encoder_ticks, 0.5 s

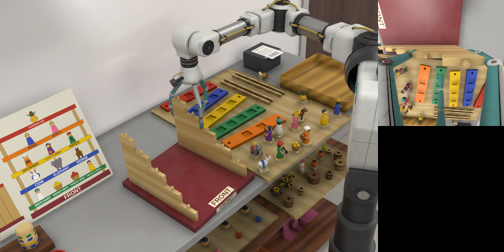R joints 91 44 -88 105 92 -92 115, 578 -190 161, -1 0 -100, 59 -81 -1, 112, tips 0 -73 199, 66 41 199, -32 18 199. Torso joints 461. Base. Camera 102 1021 1028, 31 -76 -57, -94 -32 -9
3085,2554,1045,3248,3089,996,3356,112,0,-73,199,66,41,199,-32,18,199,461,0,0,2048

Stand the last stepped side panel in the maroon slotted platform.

3076,2574,1047,3272,3074,1016,3359,97,-1,-52,200,43,15,201,-32,18,200,461,0,0,2048
